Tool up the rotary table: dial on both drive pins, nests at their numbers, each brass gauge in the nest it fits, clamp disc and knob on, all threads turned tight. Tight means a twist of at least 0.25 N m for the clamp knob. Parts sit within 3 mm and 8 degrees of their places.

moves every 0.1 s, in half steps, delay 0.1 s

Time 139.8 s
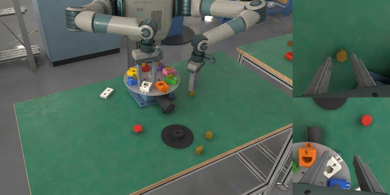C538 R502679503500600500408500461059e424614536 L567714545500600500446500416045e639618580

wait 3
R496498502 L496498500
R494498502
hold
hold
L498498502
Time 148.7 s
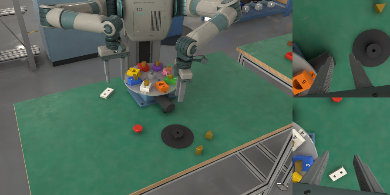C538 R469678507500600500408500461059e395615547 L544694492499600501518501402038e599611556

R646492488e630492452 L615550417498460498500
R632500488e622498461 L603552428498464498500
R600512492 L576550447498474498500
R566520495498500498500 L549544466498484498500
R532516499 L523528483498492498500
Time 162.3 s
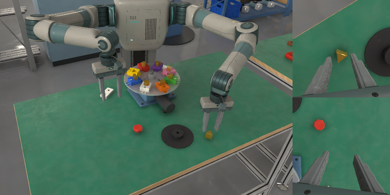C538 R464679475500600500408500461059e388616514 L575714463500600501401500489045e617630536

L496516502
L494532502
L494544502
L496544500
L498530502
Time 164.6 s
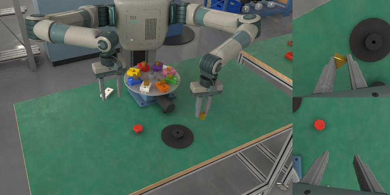C538 R464679475500600500408500461059e388616514 L562700475501600499402500481026e619621538

L394438614502478502500
L392438614502478502500
L392440616502480500500e460448487
L390444616502480500500e451446484
L390450616502478500500e443444482
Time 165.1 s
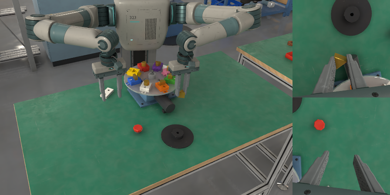C538 R464679475500600500408500461059e388616514 L540687498501600499406500466026e615610539

R500498502 L388458618502478502500e433448478
L388466618502478502500e423450477
L386474620502478502500e411452473
L384482622502476502500e397450474
L384486622502476500500
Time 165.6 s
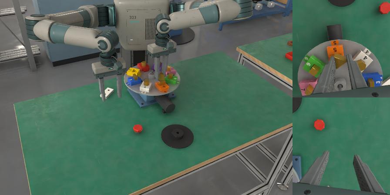C538 R464679475500600500408500461059e389616514 L517680522501600499413500451026e601598535

L384488620502478500500
L388492618502478502500
L394500614502478502500e372462488
L409520597502482502500
L429538579502486502500
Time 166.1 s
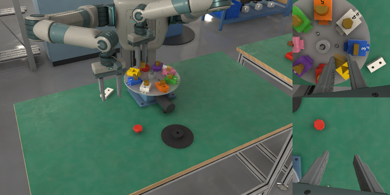C538 R464679475500600500408500461059e389616514 L494678546501600499422500437026e575587531

L456552550
L479552527
L494538510500498502500
hold
hold
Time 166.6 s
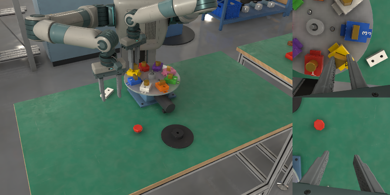C538 R464679475500600500408500461059e389616514 L486688554500600500425500434026e560589528

hold
hold
hold
L500500502
L500502504
L498506504
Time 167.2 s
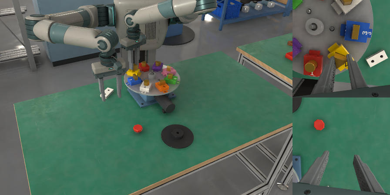C538 R464679475500600500408500461059e389616514 L486688554500600500425500434026e560589528

L500510504
L500512504
L502512504
L502510502
L502510502
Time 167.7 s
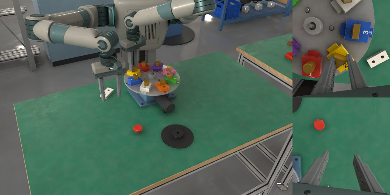C538 R464679475500600500408500461059e389616514 L486691554500600500425500434026e558590527

L502510502
L502512502
hold
L502504504
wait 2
L500502502500500500512
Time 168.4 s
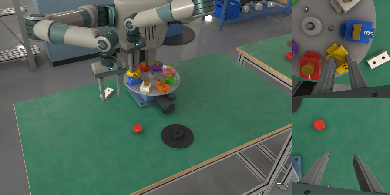C538 R464679475500600500408500461059e389616514 L486693554500600500425500434026e558592526

L500500502e500500500
R502498502500500502500 L500498502e500498502
L502492502
L502480502
L504462500
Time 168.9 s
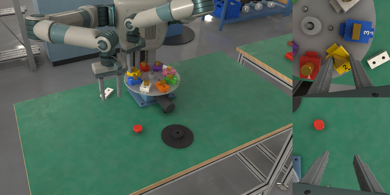C538 R464679475500600500408500461059e389616514 L485693554500600500425500434038e558591526

L512446486
L525440465500502500500
L546452430e584498509
L563470400500504500534e602516504
R502498502 L576490377e608534502
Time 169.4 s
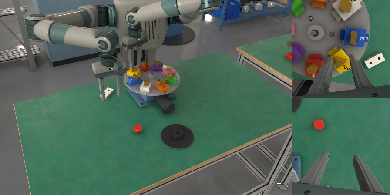C538 R464679475500600500408500461059e389616514 L489683548500600500425500434038e566588529

L582502371500504500500e602544502
L584508369e592548503
L583510369498504500500e582546505
L583518369e570548504
L581524367498504498500e556550500
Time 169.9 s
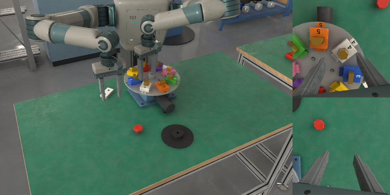C538 R464679475500600500408500461059e389616514 L505683521500600501423500436072e587596530

L579536369498504498500e544554496
R504500502 L578546371e534558493
R514512502 L576558377498504500500e524562489
R528526499 L576566379
R554552494 L574572381
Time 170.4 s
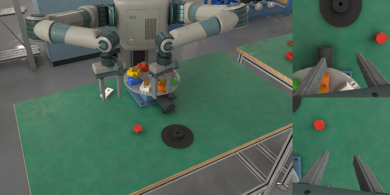C538 R465680475500600500408500461059e389616514 L521691494500600501421500438072e597607529

R576576491 L572574383496502498500
R594596489 L566576394496504498500
R600606487500502500500 L557574406
R598606489 L542566433
R588600491 L525552457
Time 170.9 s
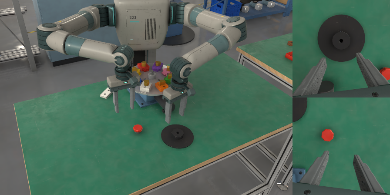C538 R480696473499600501408499461059e403624507 L536707470500600501420500440072e598621526

R564584494 L511532480
R540566497
R518538499
R508518502498500498500
hold
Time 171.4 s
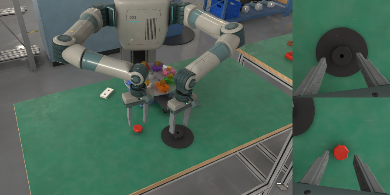C538 R493713471499600501408499461059e415634503 L539714465500600500420500440072e597626525

hold
hold
L498510500
L498524502502500500500
L498538502e486522492
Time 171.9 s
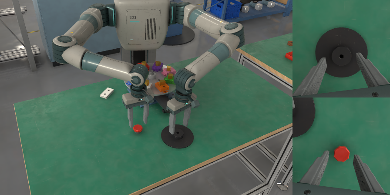C538 R493714471500600500408500461059e415635503 L539715465500600500420500440072e597626525

Re502498500 L498542502
L498540500
L500536502
L500526504
L500512502498502500460
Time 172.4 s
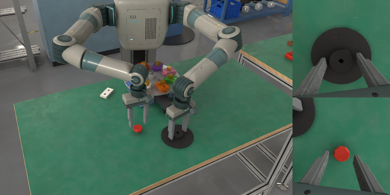C538 R493714471500600500408500461059e415634502 L539723465500600501420501440072e595630524

L498502502498502500460
L498498502500500500460
L500498502500500500490
L500498502500500500490
L500498502500500500490
hold
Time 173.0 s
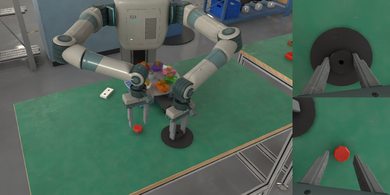C538 R493714471500600500408500461059e415634503 L539724464500600500420501441054e595631524

hold
L500494502
L500478502
L500456504
L496422512
L491394526
L482380557500498500500
L471380587
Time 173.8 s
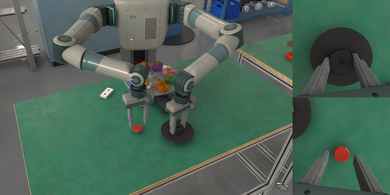C538 R493714471500600500408500461059e415634502 L538714466500600500420500441054e596625525

L462388613500496500500
L458398626e523424531
L455408636502496500500e515428529
L451418642e509432528
L449434648504496500500e501442522
